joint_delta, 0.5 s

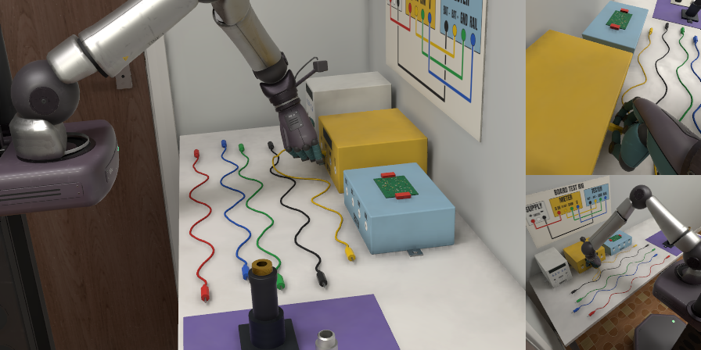R joints -7 60 39 87 105 -58 3, 581 243 33, 42 36 -83, -1 -92 -40, 0, tips 13 39 103, 18 61 108, 7 45 63, -10 43 56, -22 42 51. Torso joints 685. Base. Camera 343 -1234 608, 6 92 -38, 99 -10 -7

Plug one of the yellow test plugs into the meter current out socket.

R506489498526488512516500t509525481i507470478m500500501r500500500l500500500 B501500500
